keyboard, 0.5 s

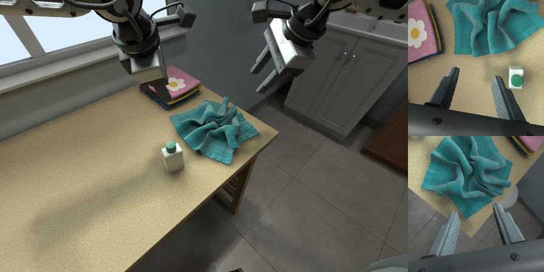R 133 238 400, -30 91 28, -14 -33 93, 48. L -88 238 363, 12 92 37, 23 34 -91, 47. Base. Head -12 48. Camera 463, 0 74 67, 100 0 0

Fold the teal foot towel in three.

R> d27 f22 w20 k6 q8 x1 L> d78 f17 s23 k4 q18 l5
